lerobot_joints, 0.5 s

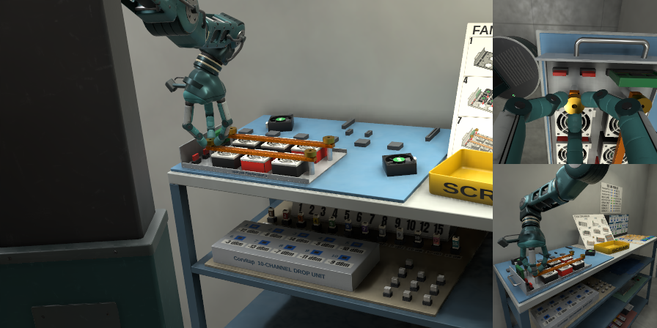R joints 16 49 30 26 -109 41, 550 -90 950, 1 1 -100, 56 -83 0, 19, tips 0 -18 152, 15 9 152, -15 9 152. Torso joints 834. Base. Camera -955 -338 1444, 93 11 -35, 8 -99 -11
{"j1.pos": 16.4, "j2.pos": 48.6, "j3.pos": 29.5, "j4.pos": 26.2, "j5.pos": -108.5, "j6.pos": 41.2, "grip.pos": 13, "thumb_x.pos": 0.0, "thumb_y.pos": -18.5, "thumb_z.pos": 152.1, "index_x.pos": 15.2, "index_y.pos": 8.8, "index_z.pos": 151.8, "middle_x.pos": -15.3, "middle_y.pos": 8.8, "middle_z.pos": 151.8, "t1.pos": 834.0, "forward.pos": 0.0, "left.pos": 0.0, "turn_left.pos": 0.0}

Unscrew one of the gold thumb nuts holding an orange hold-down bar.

{"j1.pos": 8.1, "j2.pos": 53.1, "j3.pos": 21.0, "j4.pos": -11.9, "j5.pos": -110.0, "j6.pos": -18.1, "grip.pos": 3, "thumb_x.pos": 0.0, "thumb_y.pos": -5.6, "thumb_z.pos": 146.0, "index_x.pos": 0.1, "index_y.pos": 0.0, "index_z.pos": 143.5, "middle_x.pos": -0.9, "middle_y.pos": 0.4, "middle_z.pos": 144.3, "t1.pos": 832.8, "forward.pos": 0.0, "left.pos": 0.0, "turn_left.pos": 0.0}
